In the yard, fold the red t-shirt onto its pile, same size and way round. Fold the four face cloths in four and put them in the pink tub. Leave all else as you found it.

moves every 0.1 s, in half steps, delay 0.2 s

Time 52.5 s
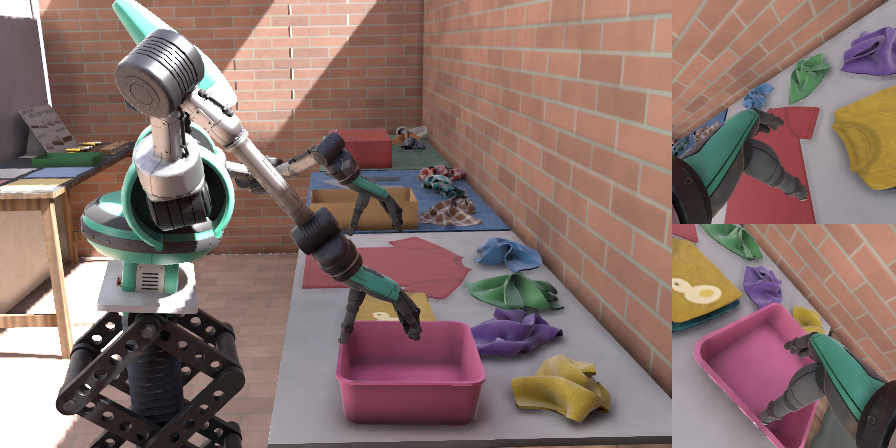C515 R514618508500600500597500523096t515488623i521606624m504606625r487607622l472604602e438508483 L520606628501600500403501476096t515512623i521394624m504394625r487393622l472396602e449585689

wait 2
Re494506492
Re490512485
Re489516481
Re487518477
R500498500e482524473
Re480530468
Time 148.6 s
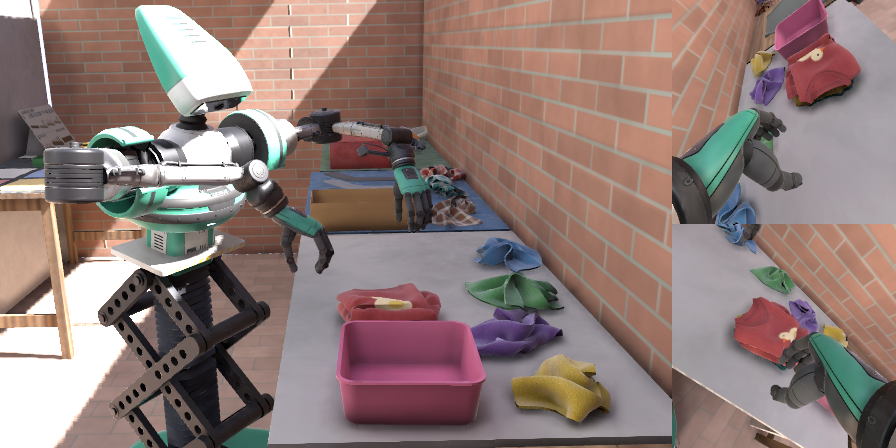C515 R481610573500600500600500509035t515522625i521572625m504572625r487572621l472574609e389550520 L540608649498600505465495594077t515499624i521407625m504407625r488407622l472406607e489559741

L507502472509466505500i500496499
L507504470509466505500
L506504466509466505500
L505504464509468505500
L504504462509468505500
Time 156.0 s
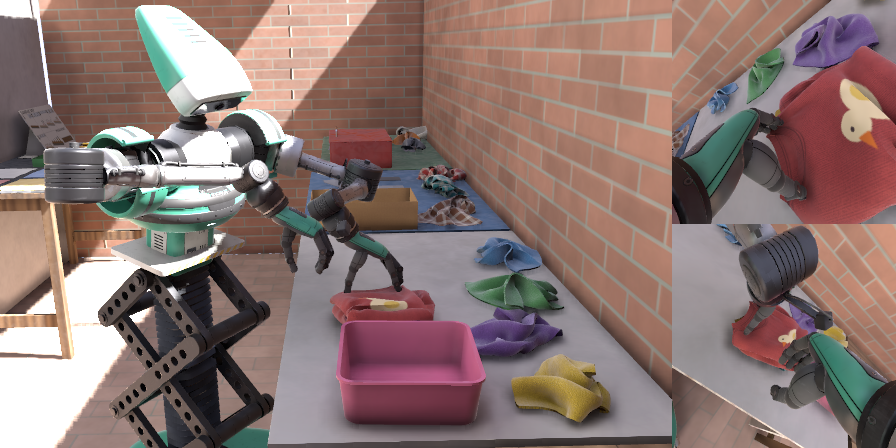C515 R481610573500600500600500509035t515522625i521572625m504572625r487572621l472574609e389550520 L517632600499600499402499480096t515512622i521394624m504393625r488393622l472396602e513587678

L509502505501502502500
L513502505500504500500
L514502506498504501500m499499500
L514502506499504503500m499498500
L514502506i500498499
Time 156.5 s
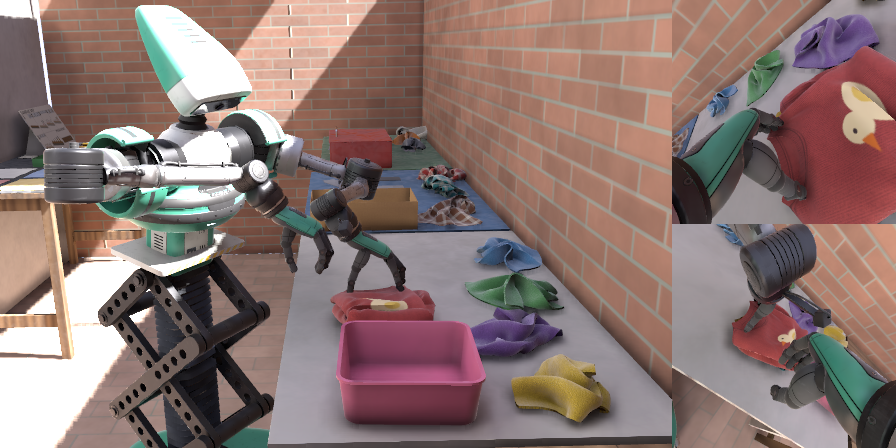C515 R481610573500600500600500509035t515522625i521572625m504572625r487572621l472574609e389550520 L519632601499600500401499483096t515512622i521395625m504396625r488393622l472396602e514586679

L513502505500502500500m500497500
L511502504500502500500i501498499
Li501496499m500496500
Lt500501501
L503502501i501495498
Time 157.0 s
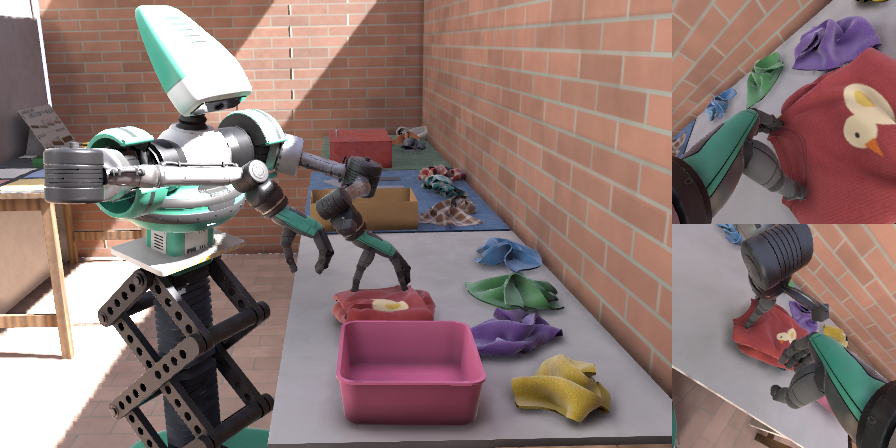C515 R481610573500600500600500509035t515522625i521572625m504572625r487572621l472574609e389550520 L522632602499600500401499485096t515512622i521397625m504395625r488393622l472396602e514586682

hold
Li500496499
Lm499497499
Li500496498
hold
hold
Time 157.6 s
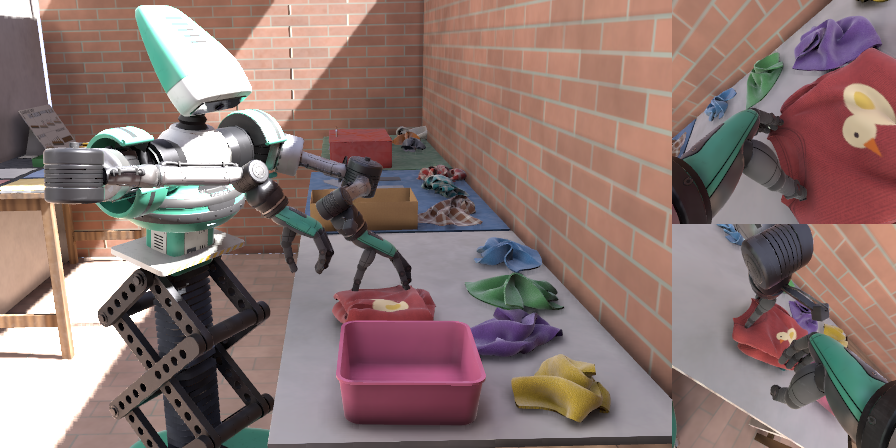C515 R481610573500600500600500509035t515522625i521572625m504572625r487572621l472574609e389550520 L522632602499600500401499485096t515512623i521393624m504393625r488393622l472396602e514586682

Li500499500m500499500
Li500500501
Li500501501
Li500502501
hold
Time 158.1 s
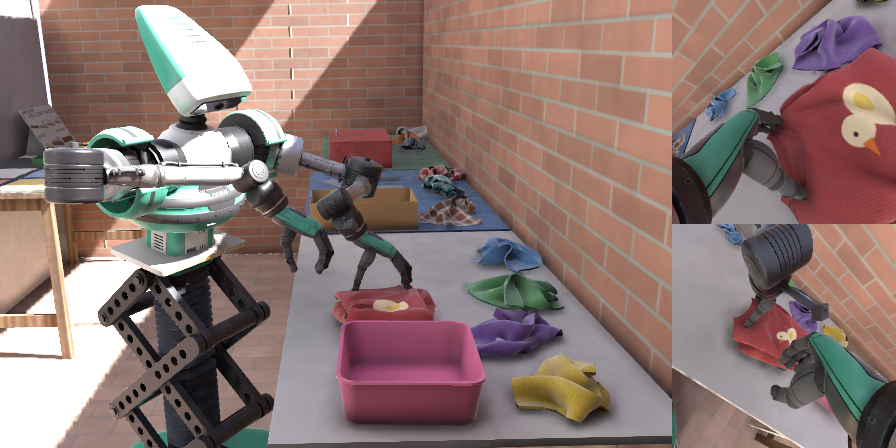C515 R481610573500600500600500509035t515522625i521572625m504572625r487572621l472574609e389550520 L522633602499600500401499485096t515512623i521391623m504393625r488393622l472396602e514586682

Li500502501m500500501
hold
Li500502501
hold
Li500502501
hold
hold
hold
Lm500500499
hold
Li501500500
hold
hold
hold
Li499500500m500500501
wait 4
Li501500500
hold
hold
L503502501499502503500m500501500
L505502502
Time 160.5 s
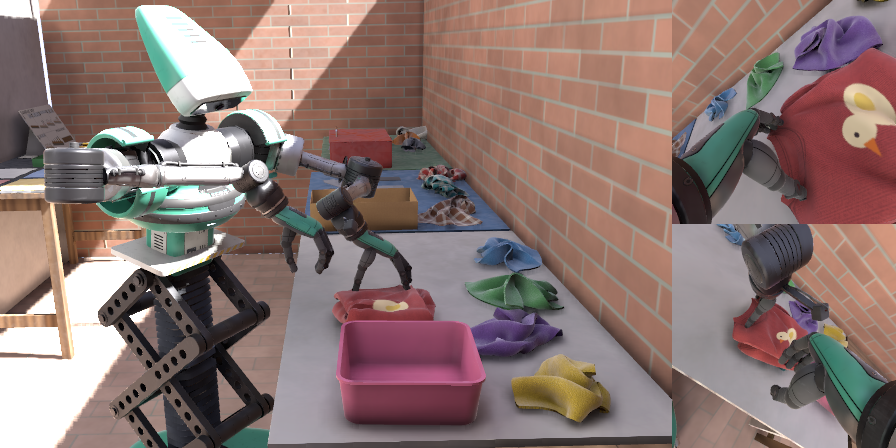C515 R481610573500600500600500509035t515522625i521572625m504572625r487572621l472574609e389550520 L522632602499600500401499485096t515512623i521394624m504393625r488393622l472396602e514586682

L511502504500502500500
L513502505500504500500
L513502505i500500499
L513502505499504503500m499498500
L516502506m499497500
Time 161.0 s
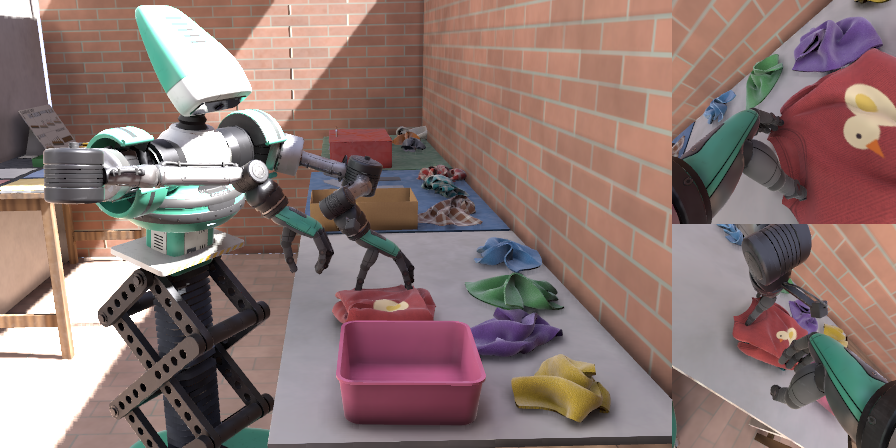C515 R481610573500600500600500509035t515522625i521572625m504572625r487572621l472574609e389550520 L524632602499600500401499488096t515512623i521395624m504396625r488393622l472396602e514585683

L516502506501502502500i499501500
L514502506500502500500i499503501m500496499
L513502505i499505502m500495499
L511502504498502501500i500506502
L508500503i500506502
